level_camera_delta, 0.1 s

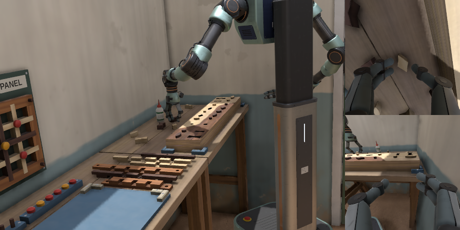R 544 459 2176, -94 21 25, 26 0 97, 58, tips 0 -38 146, 12 37 147, -12 37 147. L -32 477 1886, 0 100 0, 69 0 -73, 37, tips 0 28 145, 12 -26 147, -12 -26 146. Base. Camera 534, -2 23 97, 100 9 0

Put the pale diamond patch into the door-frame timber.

R500500500500500500499t500500500i500500500m500500500 L500522500500499500495t500496500i500504500m500504500
